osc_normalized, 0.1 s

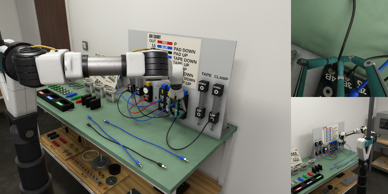R 709 -297 84, 23 9 -97, -2 100 8, 2, tips 0 -11 199, 7 2 201, 3 2 198. Base. Camera -223 -933 668, 67 63 -38, 69 -72 1

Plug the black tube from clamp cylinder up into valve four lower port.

[0.013, -0.002, -0.002, 0.000, 0.000, 0.000, 0.12, 0.000, 0.000, 0.000, 0.000, 0.000, 0.000, 0.000, 0.000, 0.000, 0.000, 0.000, 0.000]
